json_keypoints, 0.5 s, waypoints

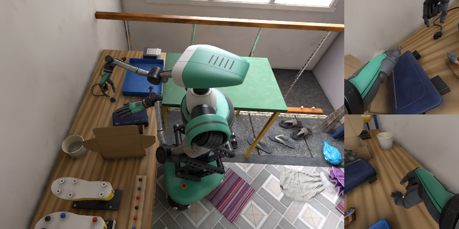R 577 -337 68, -32 45 -83, 83 56 -2, 26, tips 15 18 125, 15 76 126, 6 43 74, -10 40 66, -21 39 59. L 418 -140 64, 27 1 -96, -96 -4 -27, 28, tips 55 -104 74, 26 -141 101, 5 -153 102, -18 -145 98, -40 -121 88. Base. Camera 282 667 1094, -9 -61 -79, -99 10 3
{"right": {"points": [615.4, -390.4, 167.7, 557.6, -349.5, 68.1, 596.1, -323.6, 67.2], "thumb": [15.3, 18.0, 124.5], "index": [15.4, 75.6, 125.7], "middle": [6.4, 43.4, 74.2], "ring": [-9.9, 40.1, 65.9], "little": [-21.1, 39.0, 59.5]}, "left": {"points": [386.2, -141.7, 179.3, 395.0, -141.3, 57.2, 441.2, -139.5, 70.0], "thumb": [55.1, -103.9, 74.2], "index": [26.4, -140.5, 100.7], "middle": [4.8, -153.2, 102.1], "ring": [-17.6, -144.7, 97.7], "little": [-39.5, -120.8, 88.0]}, "base": [0.0, 0.0, 0.000]}

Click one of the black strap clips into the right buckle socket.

{"right": {"points": [617.1, -389.2, 136.2, 558.6, -349.1, 36.6, 596.4, -322.4, 35.9], "thumb": [15.2, 17.5, 124.5], "index": [15.5, 75.4, 125.7], "middle": [6.4, 43.8, 73.5], "ring": [-9.9, 40.0, 65.8], "little": [-20.8, 39.0, 59.5]}, "left": {"points": [386.8, -141.3, 172.9, 394.7, -141.4, 50.8, 441.1, -139.7, 63.3], "index": [26.4, -143.6, 96.7], "middle": [4.8, -153.3, 102.0], "ring": [-17.5, -144.4, 97.8], "little": [-39.8, -121.3, 86.5]}, "base": [0.1, 0.0, 0.000]}
